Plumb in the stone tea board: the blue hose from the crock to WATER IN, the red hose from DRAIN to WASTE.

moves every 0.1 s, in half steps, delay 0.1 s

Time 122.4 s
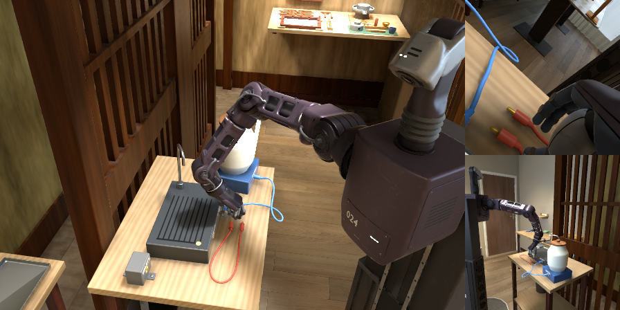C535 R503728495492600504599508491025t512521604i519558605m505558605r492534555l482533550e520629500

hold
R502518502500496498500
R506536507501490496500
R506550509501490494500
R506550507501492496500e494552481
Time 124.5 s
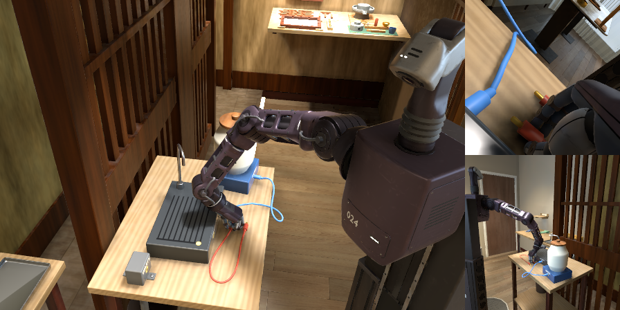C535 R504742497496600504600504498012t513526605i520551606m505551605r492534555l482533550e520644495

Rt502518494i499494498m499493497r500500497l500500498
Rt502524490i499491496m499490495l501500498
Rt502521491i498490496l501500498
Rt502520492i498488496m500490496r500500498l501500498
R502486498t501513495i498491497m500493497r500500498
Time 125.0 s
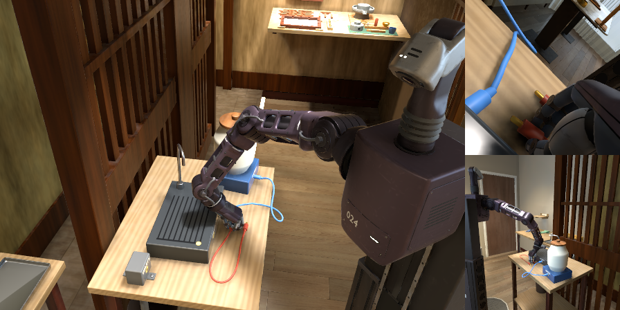C535 R504742497496600504600505498009t513530604i520552605m504550604r492534553l483533548e520644495

R503466495500498500500r500500498l500500498
R505454483500492500500m500493497r500500498l500500498
R507460464502484500500r500500498
R507474454504480499500r500500498l500500498
R505486458504480499500r500501498
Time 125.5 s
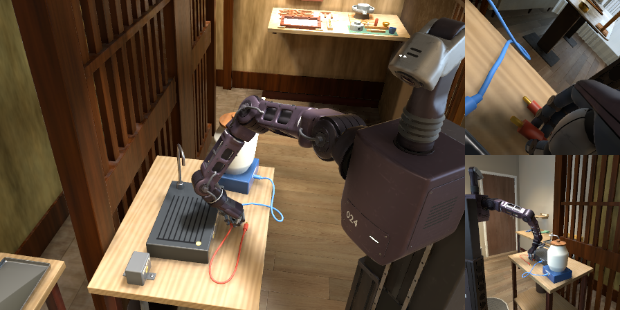C535 R504735493495600505600505506009t513529604i519551605m505549605r492534550l482533545e519636498

R502494471502486500500t501517494i499491497l500501498
R501498485t501515495i499492497
Rr500501499
Rl500501499
R502500498
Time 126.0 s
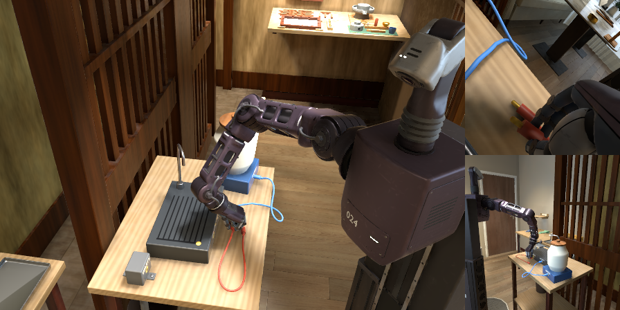C535 R505734488495600506599504514009t513529604i520551605m505549605r492535548l482534543e519637497

hold
hold
R508500472504494499500
R514502442508486500500
R509496414509476504500
R495488401506468509500e479524476
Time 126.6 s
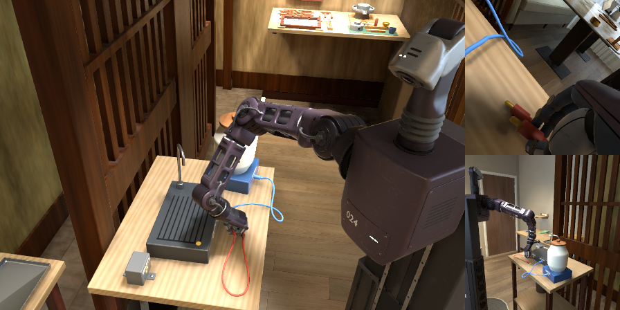C535 R506734479493599509597504522009t513529604i520551605m505549605r492535547l482535543e518640495

R476476405500464510500t501516494r499501499e468510472
R460466416494464511500t501518493i499491497m500492497e466498474
R449458433489466515500t502520492i498490496m500491496e467482480
R443454443487466515500t502521491i498489496e473474487
R435452452485466515500t502519493i498491497e475472489
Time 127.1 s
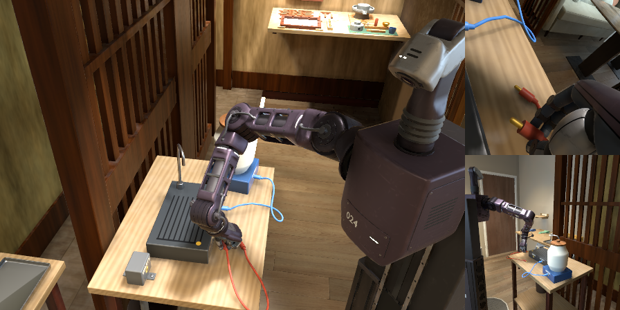C535 R496725459480598500585517550009t512529604i520550605m506550605r491536547l482535542e510638490

R434454457484466513500t502516494i499492497m499492496e482474494
R433462461484464512500t502514495i499493498m499493497e484482491
R437474464488464509500e483492485
R440488468491462504500e477498476
R445502471496462501500e473502471
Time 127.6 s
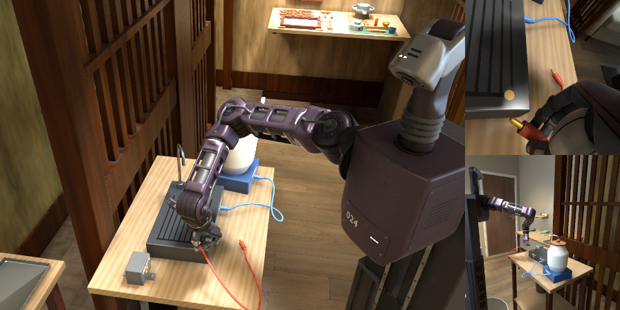C535 R478717448476595480561531573009t512529604i520551605m505550605r491536547l482535542e505635487

R451518473499460496500e470506463
R459530478503460495500e469510458
R466542483507462492500t503515495i498492497m500492496e467512450
R473550487508464490500t503517494i498490497m500491496e465516442
R480556490510466488500t503520492i498489496m500490495e469518439
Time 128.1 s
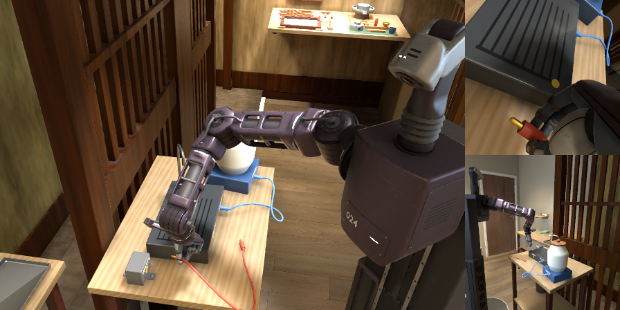C535 R469726444488597478538525589009t513529604i520551605m505550605r491536547l482535542e497638475

R484556493512470487500t503521492e470518435
R491548494512476491500e475516438
R495534497509484494500
R500518498505490497500
Rt502514495i499493497m499493497
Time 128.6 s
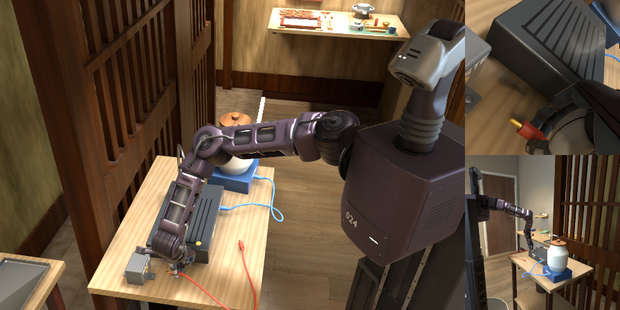C535 R466737443500599485522515596009t513529604i520550605m506549605r491536547l482535542e492642462

R502500500
hold
hold
hold
R482498502500502498500
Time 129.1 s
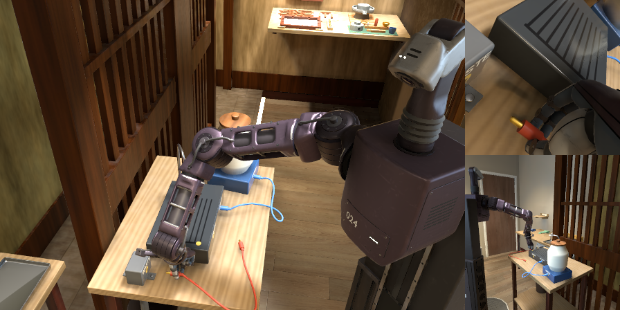C535 R466737443500599485522515596009t513529604i520551605m505549605r491536547l482535542e492642462

R462498506499502496500
R450498506499504496500
R452498506t502517494i498491497
R460496504500502498500t502519493i498490497m500491496
R468496505t502517494i498491497m500492496
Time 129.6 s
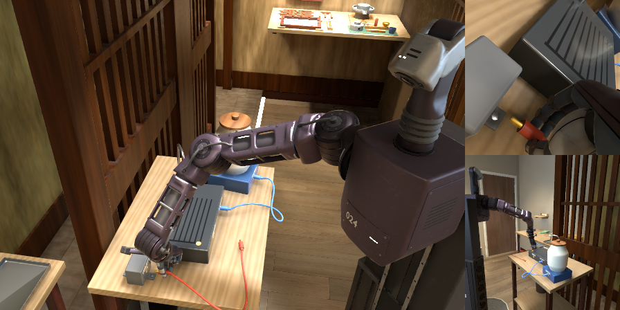C535 R456737445502599484524515596009t513529604i520551605m505549605r491536547l482535542e491644456

R478498503t502514495i498492497m500493497
R486500501
R490500502
R492498502
R496498499
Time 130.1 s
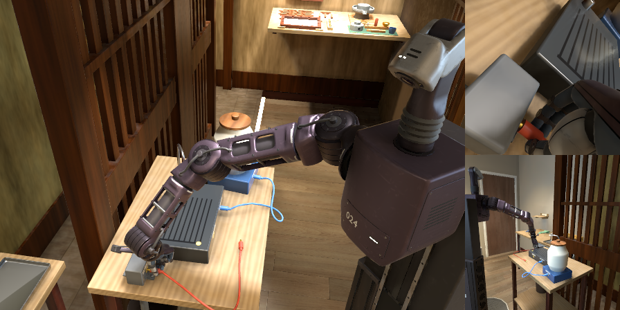C535 R452737446503599484524515596009t513528604i519551605m506549605r491536547l482535542e490646453

Rt502516495m499493497
Rt502518493i499491497m499492496
Rt502520492i499490497m499491496
Rt502521491i499489496m499490495
Rt505533482i498482492m499484491r500500501l500500501
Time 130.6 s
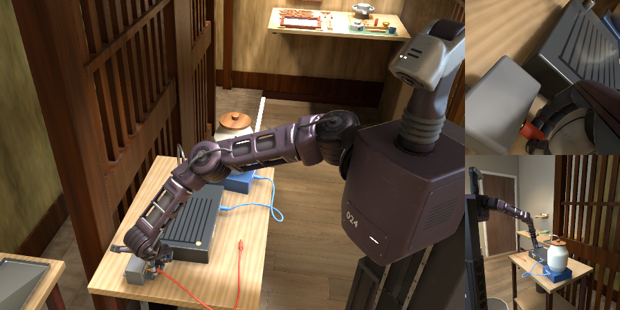C535 R451737446503599484524515596008t513529604i520551605m505549605r491536547l482535542e490646452

R500500498t509546464i496473485m498476483
R495500497t510548459i494472484m499474482
R487498497i492473485m500474482
R481496496498500502500i494472484m499473482r500500499
R477496497t510547459i494471484
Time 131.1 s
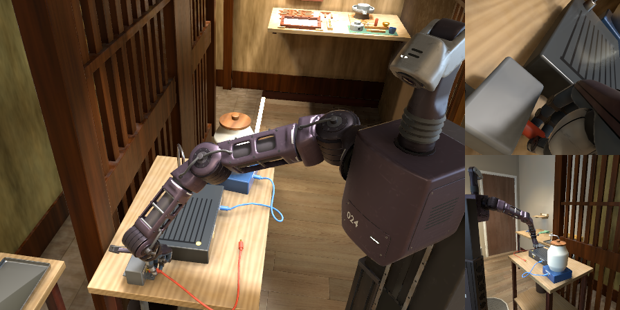C535 R450737446503599484525515596007t512531603i520551605m504550605r491536548l481535543e490647451

R475498497i494470483m499472481
R473496498
R472496496501498504500
R478496494
R485496497
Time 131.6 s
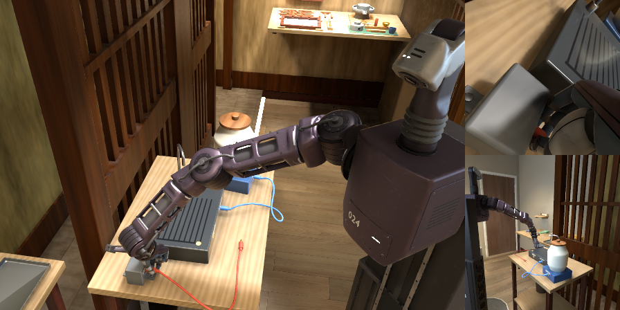C535 R448737446503599484524515596006t510532603i521552606m504551606r491536547l481535543e490648448

R496498501498500502500
R500500502500500500500
R500500500
hold
hold
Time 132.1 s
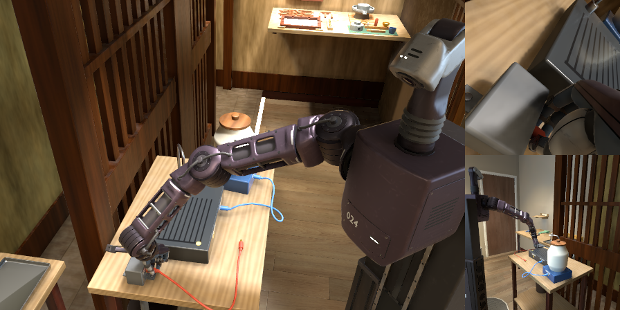C535 R448737446503599484525515596006t511532603i521551606m505550606r491536547l481535543e490647450

R504498499t510544467i494472486m499473483l501500499
R508498498t508540473i495475488m499476485
Rt507538476i495477489m499477487
R508500498t506537478i495478490m499478488
Rt506535480m499479489
Rt505534481i495480491m499480489
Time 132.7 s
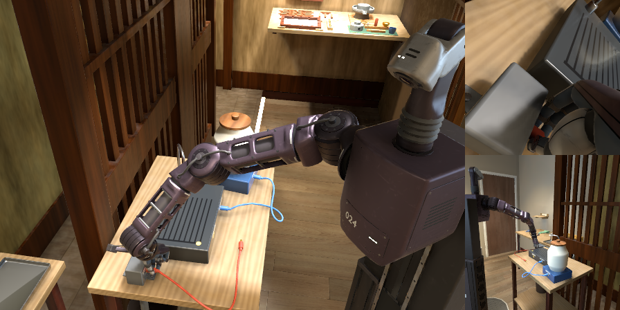C535 R449737446502599484524515596007t512531604i522551606m505550606r491536547l482535542e490646451

Rt505534481
R502498500i493481492
Rt504535481i491483492
hold
R504498497500500502500
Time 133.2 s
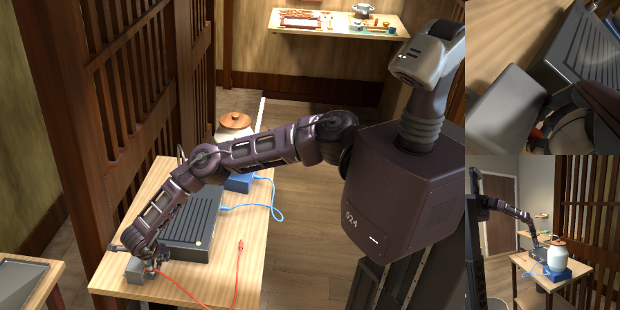C535 R449737446502599484525515596007t513530604i524550606m505549606r491536547l482535542e490647451

Ri492482492
Rt504530486i492485494m499485492r500500501l500500501
Rt501513495i494494497m500495496r500499503l501499503
Rt500496500i496504500m500506499r500498507l501498506
Rt500491500i499507499m501508499r500499505l500499504
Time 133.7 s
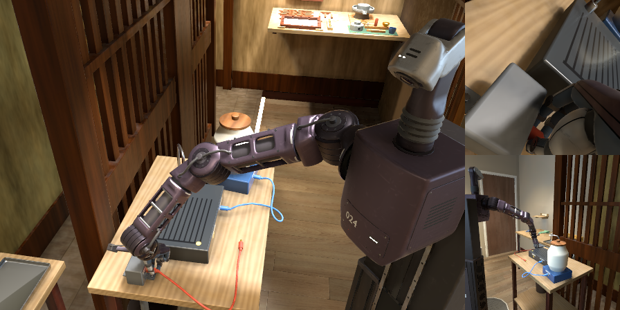C535 R449737446502599484524515596009t512530604i521551606m504550606r491535549l482534544e490646451

Rt500490500i499507499m501508499
Rt500492500m501505500r500500502l500500501
Rt500497500i499502500l500500501
hold
R504482501500500498500t500501500m500499500r500500502l500500501
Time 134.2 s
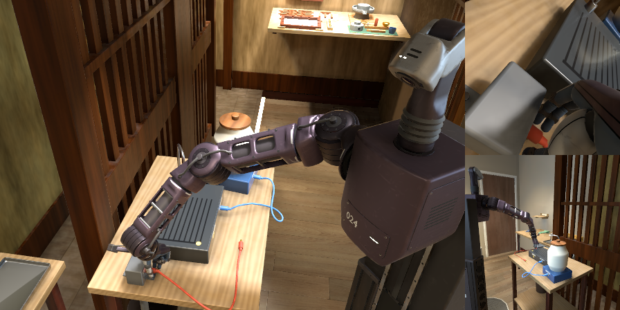C535 R449737446502599484524515596026t512520604i520558605m506558605r491534554l482533548e490646451

R511458504i500499500e492458528
R520442508500506502500l501500501e488438541
R529440510501514506500e494434548
R533454511502524508500e501454545
R535472509502530508500
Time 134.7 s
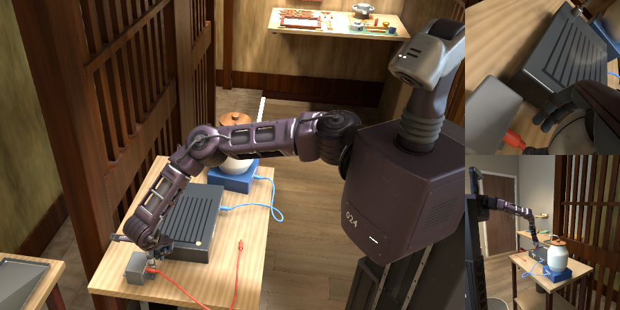C535 R453726448499599484530515594024t512521604i520557605m506557605r491534556l482533549e489634461

R534484507502534510500
R532488506502532510500
R528490504502528508500
R523492503501520506500
R515494501501512504500
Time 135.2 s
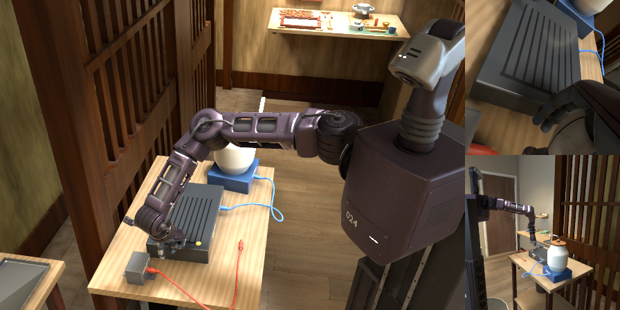C535 R460722450486598488553517583024t512521604i520557605m506557605r491534556l482533549e491631467

R506498501
hold
hold
hold
R527496511502510500500
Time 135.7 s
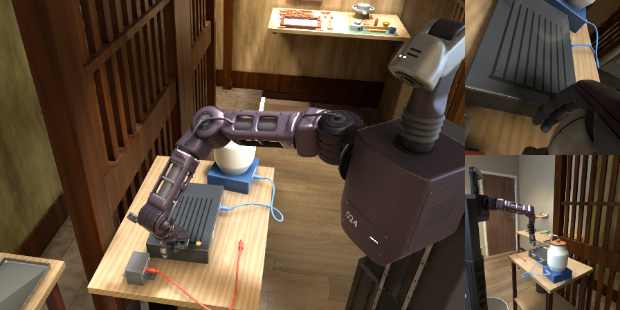C535 R461722450486598488555518582024t512521604i520557605m506557605r491534556l482533549e491631468

R554496521502520498500
R581494534501530496500
R594496539501536494500
R599496543503540493500
R597498541503540493500
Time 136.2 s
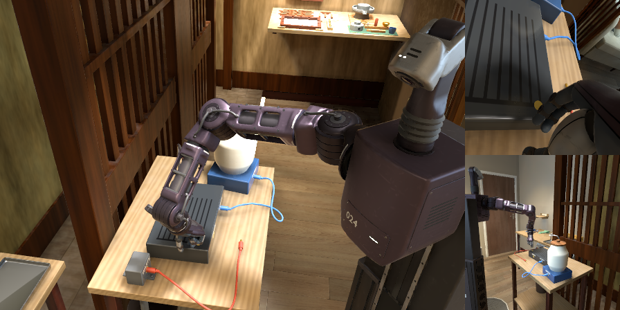C535 R477721457486599493572515568024t512521604i520557605m506557605r491534556l482533549e498629480

R590500538501540494500
R585502535500540492500
R579502534500540492500
R574504531500540492500
R565508527500540490500
